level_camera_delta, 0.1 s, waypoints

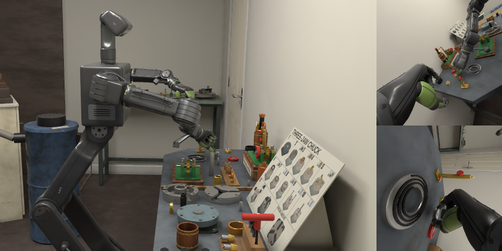R 137 514 1840, 73 68 2, -3 1 100, 15, tips 15 25 124, 15 67 125, 6 44 65, -10 41 58, -22 41 53. L 3 340 2064, 28 91 -30, -63 41 66, 35, tips 15 -13 125, 15 -81 126, 6 -43 74, -10 -40 66, -21 -39 60. Base. Camera 546, 1 21 98, 100 -3 0

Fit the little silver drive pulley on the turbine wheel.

R494474466499500519486t500509498i501491498m500500498r500501499l500500499 L500500500500500500499t500501500i500500500m500500500r500500500l500500500 B499499500
